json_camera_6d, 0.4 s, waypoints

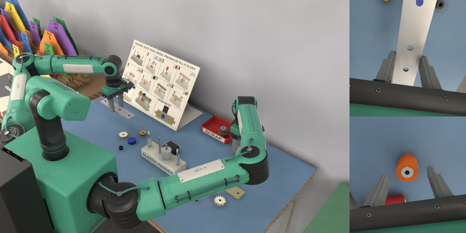R 280 122 1536, 0 80 60, -69 43 -58, 64. L -261 -43 1609, -1 81 59, -69 43 -59, 39. Base. Camera 1924, 0 -81 -59
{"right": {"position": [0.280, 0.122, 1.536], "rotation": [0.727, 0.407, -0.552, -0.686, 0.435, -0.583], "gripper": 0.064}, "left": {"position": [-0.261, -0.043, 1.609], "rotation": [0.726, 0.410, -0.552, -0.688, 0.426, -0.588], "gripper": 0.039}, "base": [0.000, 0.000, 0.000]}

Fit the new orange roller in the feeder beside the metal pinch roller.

{"right": {"position": [0.279, 0.145, 1.555], "rotation": [0.728, 0.407, -0.552, -0.686, 0.436, -0.582], "gripper": 0.064}, "left": {"position": [-0.261, -0.043, 1.608], "rotation": [0.726, 0.410, -0.552, -0.688, 0.427, -0.587], "gripper": 0.033}, "base": [0.000, 0.000, 0.000]}
